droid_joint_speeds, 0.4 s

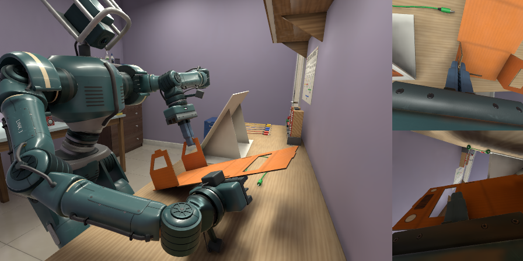R joints 52 24 -39 45 139 -69 59, 636 -121 92, 25 97 5, -88 25 -41, 0. L joints 97 25 -94 116 -109 83 -96, 440 24 114, 41 -7 -91, -16 -99 1, 2. Torso joints 370. Base. Camera 719 -582 303, -39 90 -22, 92 40 2

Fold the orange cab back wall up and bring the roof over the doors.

[0.01, -0.02, 0.00, 0.00, -0.01, 0.02, 0.01, 1.00, 0.00, 0.00, 0.00, 0.00, 0.00, 0.00, 0.00, 0.80, 0.000, 0.000, 0.000, 0.000]
